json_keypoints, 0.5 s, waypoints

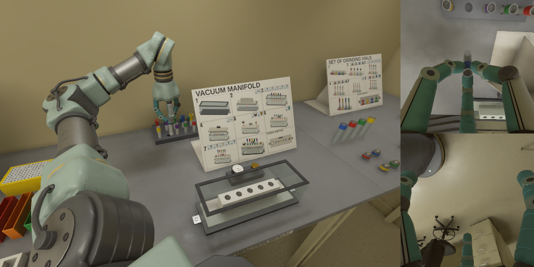R 332 -429 335, 0 0 -100, 14 -99 0, 142, tips 0 -84 145, 73 42 146, -72 42 146. L 339 583 162, 1 1 -100, 97 23 1, 10, tips 0 14 146, 11 -6 146, -11 -6 146. Base. Head 51 36. Camera 78 69 510, 50 63 -59, 78 -62 0
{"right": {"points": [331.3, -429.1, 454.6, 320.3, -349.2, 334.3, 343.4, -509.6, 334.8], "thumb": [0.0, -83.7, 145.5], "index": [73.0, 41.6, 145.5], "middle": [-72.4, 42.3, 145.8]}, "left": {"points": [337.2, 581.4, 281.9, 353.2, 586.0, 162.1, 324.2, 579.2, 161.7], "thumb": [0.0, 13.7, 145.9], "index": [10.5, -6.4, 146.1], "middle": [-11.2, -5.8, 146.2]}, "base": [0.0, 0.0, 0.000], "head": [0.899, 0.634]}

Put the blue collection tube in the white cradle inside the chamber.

{"right": {"points": [331.6, -429.3, 454.5, 320.5, -349.3, 334.3, 343.7, -509.8, 334.6], "thumb": [0.0, -83.8, 145.4], "index": [73.1, 41.6, 145.4], "middle": [-72.4, 41.5, 145.8]}, "left": {"points": [307.5, 455.4, 293.4, 316.8, 459.0, 173.4, 298.2, 451.5, 173.4], "thumb": [0.0, 1.6, 139.6], "index": [-4.5, 4.6, 135.1], "middle": [6.8, 2.2, 135.2]}}
